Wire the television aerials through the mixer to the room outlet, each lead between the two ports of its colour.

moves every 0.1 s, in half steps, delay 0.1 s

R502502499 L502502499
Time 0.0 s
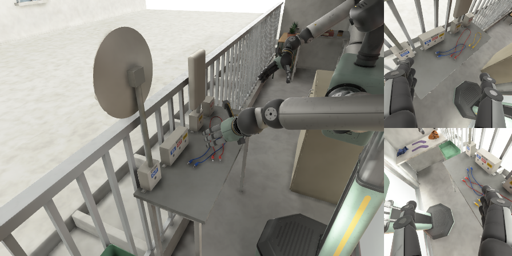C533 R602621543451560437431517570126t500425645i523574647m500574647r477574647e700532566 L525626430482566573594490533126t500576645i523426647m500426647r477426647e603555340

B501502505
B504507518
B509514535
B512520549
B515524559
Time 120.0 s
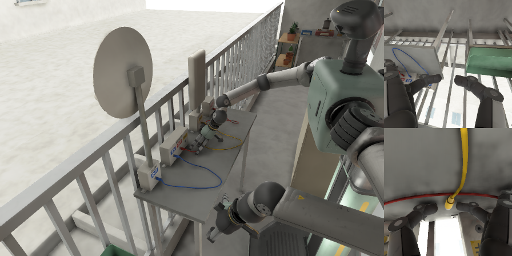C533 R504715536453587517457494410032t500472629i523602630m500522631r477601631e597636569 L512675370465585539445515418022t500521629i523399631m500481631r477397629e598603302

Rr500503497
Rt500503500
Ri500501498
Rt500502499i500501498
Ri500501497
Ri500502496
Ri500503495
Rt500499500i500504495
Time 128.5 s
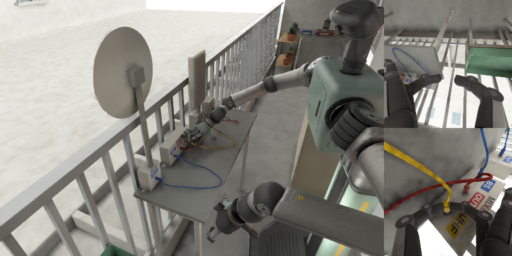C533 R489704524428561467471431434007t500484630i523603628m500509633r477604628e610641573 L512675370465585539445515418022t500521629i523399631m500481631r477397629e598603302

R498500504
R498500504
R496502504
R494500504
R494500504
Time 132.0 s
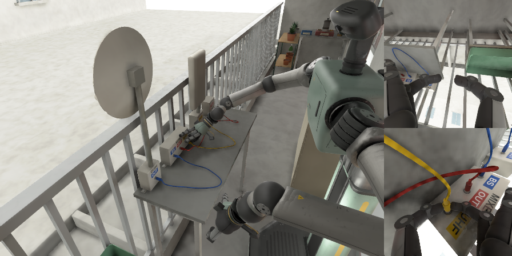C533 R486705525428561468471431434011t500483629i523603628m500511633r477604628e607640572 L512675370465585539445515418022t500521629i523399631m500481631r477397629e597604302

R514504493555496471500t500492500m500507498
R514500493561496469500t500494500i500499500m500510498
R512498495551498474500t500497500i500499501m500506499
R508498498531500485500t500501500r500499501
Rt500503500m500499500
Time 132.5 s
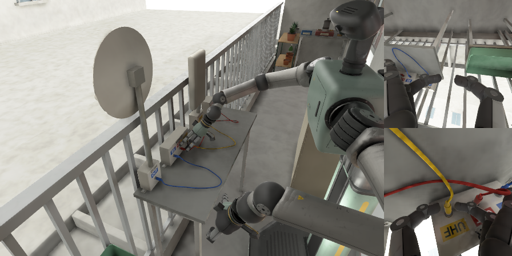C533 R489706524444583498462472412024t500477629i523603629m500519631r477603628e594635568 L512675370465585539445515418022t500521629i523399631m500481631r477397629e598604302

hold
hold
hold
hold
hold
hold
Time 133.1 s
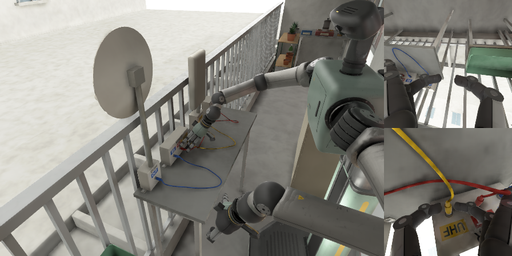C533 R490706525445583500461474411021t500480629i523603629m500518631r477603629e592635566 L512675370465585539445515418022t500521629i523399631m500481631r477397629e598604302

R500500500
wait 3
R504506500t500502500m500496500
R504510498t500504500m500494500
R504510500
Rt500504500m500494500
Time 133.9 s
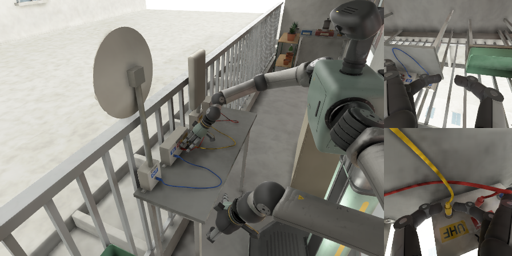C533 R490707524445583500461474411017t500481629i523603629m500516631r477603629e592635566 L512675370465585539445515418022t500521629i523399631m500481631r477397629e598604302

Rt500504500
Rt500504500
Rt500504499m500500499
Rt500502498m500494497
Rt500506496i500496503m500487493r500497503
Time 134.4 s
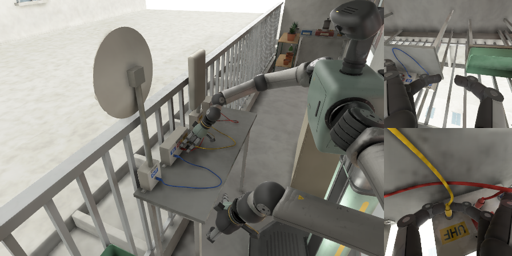C533 R490707525445583500461474411007t500486629i523603629m500511631r477603629e592635566 L512675370465585539445515418022t500521629i523399631m500481631r477397629e598604302

Ri500494505r500493506
Rt500505497i500494505m500489494r500492506
Ri500494505m500490495r500493506
Rt500504498i500494505m500492496r500494505
Rt500503498i500494505m500493496r500493504
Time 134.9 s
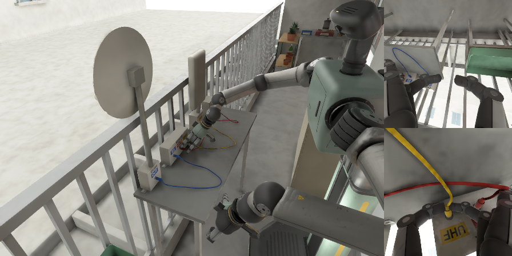C533 R490707524445583500461474411005t500487629i523596635m500509631r477594636e592635566 L512675370465585539445515418022t500521629i523399631m500481631r477397629e598604302

Ri500493505m500494497r500495503
Ri500496503r500499500
R500502502500500500500i500498501r500505497
hold
hold
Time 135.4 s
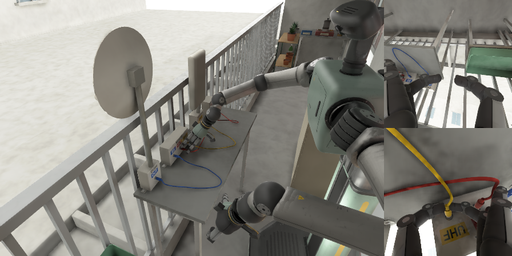C533 R490707524445583500462474411005t500486629i523592638m500509631r477587641e592635566 L512675370465585539445515418022t500521629i523399631m500481631r477397629e598604302

hold
R500500502
Rm500493496r500501499
R500498502
R500492504m500493497
R498490504m500494497
R494492506
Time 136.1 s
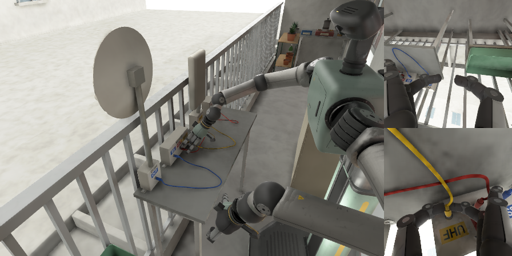C533 R490707524445584500462475411005t500486629i523588641m500509631r477588641e592635566 L512675370465585539445515418022t500521629i523399631m500481631r477397629e598604302

R490494506i500504497r500504497
R488494509t500503499r500505497
R486494511i500505496
R485494513
R483494513i500504497
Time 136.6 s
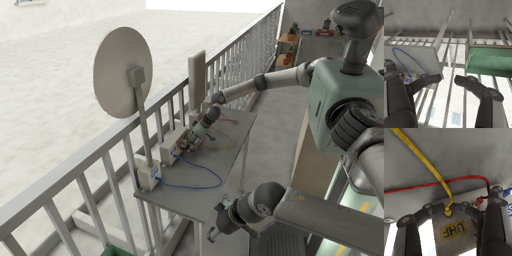C533 R490706525446584499462475411005t500486629i523588640m500509631r477589640e592635566 L512675370465585539445515418022t500521629i523399631m500481631r477397629e598604302

R481494513t500504498i500503498m500493496r500501499
R479494515i500501499m500492496
R477494515t500505498m500491496r500499500
R475494515t500507497m500488494
Rt500508496m500487493
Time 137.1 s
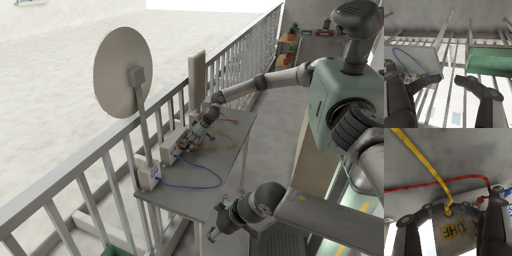C533 R489706525446584499463475411005t500486628i523589640m500509630r477587641e591635566 L512675370465585539445515418022t500521629i523399631m500481631r477397629e598604302

Ri500501499
Rr500504497
hold
hold
hold
R488496509t500507497m500488494
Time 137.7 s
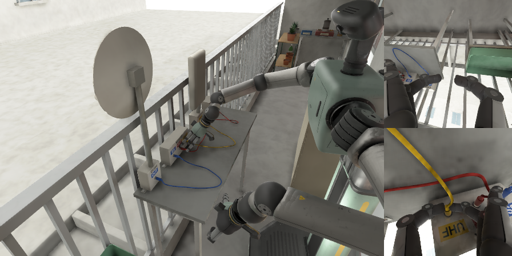C533 R489706525446584499463475411005t500486628i523588641m500509630r477584643e591635566 L512675370465585539445515418022t500521629i523399631m500481631r477397629e598604302

R494498506
R500500504
R502500502t500506497i500501499m500490494r500505497
R502500502t500505497m500491495
R502500502t500504498i500501499m500493496
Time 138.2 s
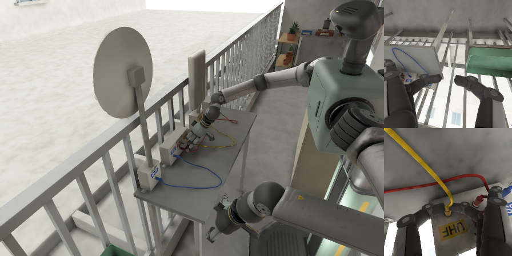C533 R489706525445583499462474411004t500486629i523587641m500508631r477585642e592635566 L512675370465585539445515418022t500521629i523399631m500481631r477397629e598604302

Rt500503499i500502498m500494497r500503498
Ri500504497m500495498r500503498
Rt500502499i500506496m500496498r500505497
Ri500507495r500506496
Ri500508494r500506495
Ri500507495m500497498r500506495
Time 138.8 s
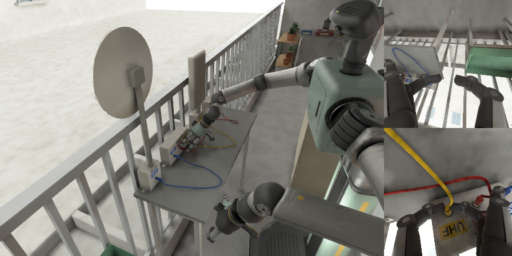C533 R489706525445583500462475411005t500486629i523591639m500509631r477592638e592635566 L512675370465585539445515418022t500521629i523399631m500481631r477397629e598604302

Ri500507495r500505496
Rt500501499i500506495r500501499
Ri500504496r500501499
hold
R504502500t500498500i500502498m500500499r500502499
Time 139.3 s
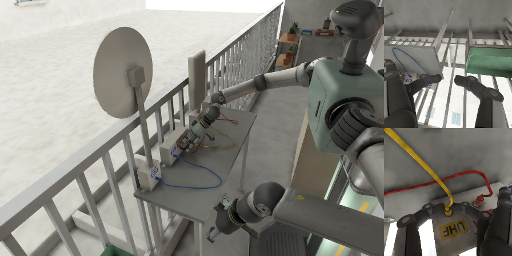C533 R489706525445583500461475411005t500486629i523598633m500509631r477596634e592635566 L512675370465585539445515418022t500521629i523399631m500481631r477397629e598604302

Rt500489503i500503498m500511501r500504497
R504502500t500482503i500504497m500521501r500505496
R506500498t500482501m500522501
Rr500503497
Ri500501499
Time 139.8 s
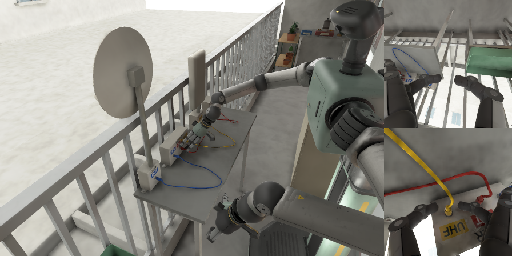C533 R490706525445583500461474411040t500471631i523601630m500528632r477601630e592635566 L512675370465585539445515418022t500521629i523399631m500481631r477397629e598604302

R506494498t500496500i500502498
R510482496t500498500r500503497
R518462497500498500500
R532442498e511470524
R555442517502492500500
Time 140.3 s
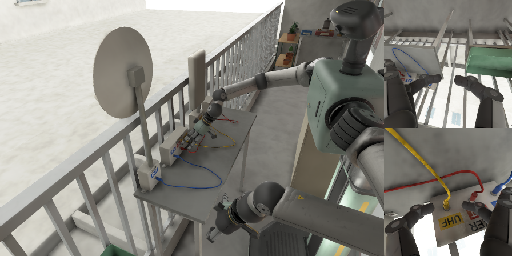C533 R492700524445583499462474411050t500466630i523601631m500533632r477600631e593634568 L512675370465585539445515418022t500521629i523399631m500481631r477397629e598604302

R578452542504484500500
R595464560504478498500
R603470567504476498500
R603472567504476498500
R603472565504476498500
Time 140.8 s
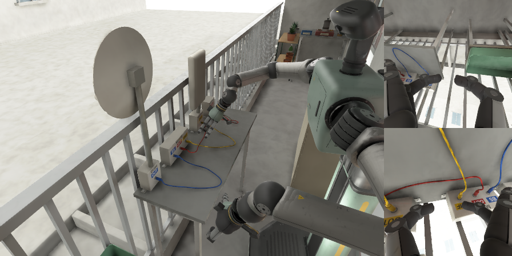C533 R515688537446584494477478405050t500466630i523601631m500533632r477600631e612623582 L512675370465585539445515418022t500521629i523399631m500481631r477397629e598604302

R599472563504476500500
R599472563504478500500
R599470565504478498500
R599472565504476498500
R591474560504478500500
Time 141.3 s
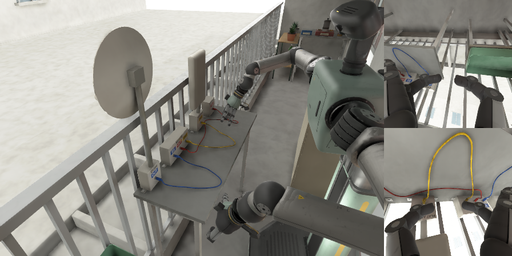C533 R542680554449585486498482402050t500466630i523601631m500533632r477600631e643606589 L512675370465585539445515418022t500521629i523399631m500481631r477397629e598604302

R581478552504482500500
R558484535504486500500
R537492524502490498500
R519498513
R508500506
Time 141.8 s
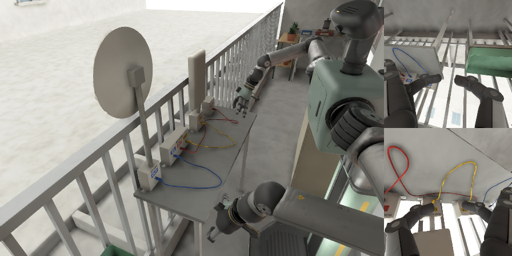C533 R558675564452586482511485402050t500466630i523601631m500533632r477600631e663591586 L512675370465585539445515418022t500521629i523399631m500481631r477397629e598604302

hold
hold
hold
hold
hold
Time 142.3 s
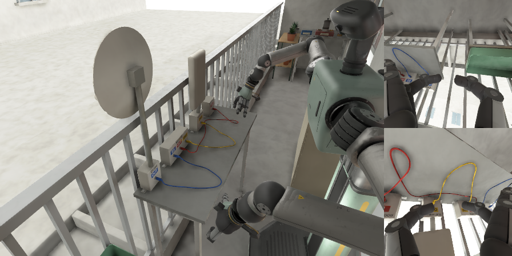C533 R559675564452586482511485402050t500466630i523601631m500533632r477600631e663590586 L512675370465585539445515418022t500521629i523399631m500481631r477397629e598604302

hold
hold
hold
hold
hold
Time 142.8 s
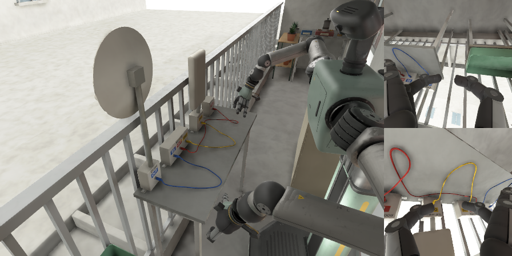C533 R559675564452586482511485402050t500466630i523601631m500533632r477600631e663590586 L512675370465585539445515418022t500521629i523399631m500481631r477397629e598604302

done
